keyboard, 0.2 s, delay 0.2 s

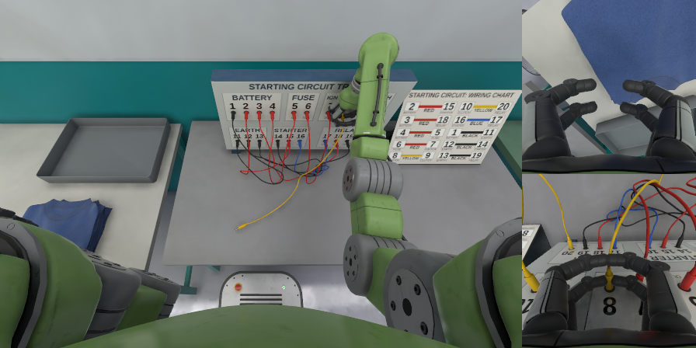R 280 543 521, 1 100 9, -100 1 -1, 0, tips 18 -6 130, 18 3 128, -18 10 132, -18 -10 132. L -641 623 151, 3 100 7, -90 0 44, 33, tips 18 25 131, 18 -24 131, -18 -24 131, -18 24 131. Base. Head 0 60. Camera 1601, 0 87 50, 100 0 0

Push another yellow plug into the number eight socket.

R> r1
